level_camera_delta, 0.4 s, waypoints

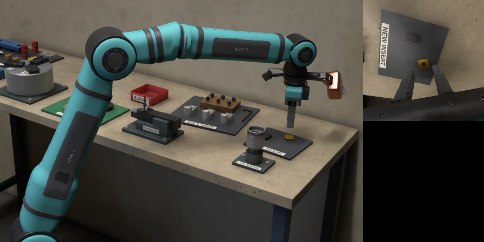R 348 749 1678, 0 100 0, 17 0 98, 37. Base. Camera 1679, 1 41 91, 100 -2 0

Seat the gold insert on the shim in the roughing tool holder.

R497548501500501500500 B500500500
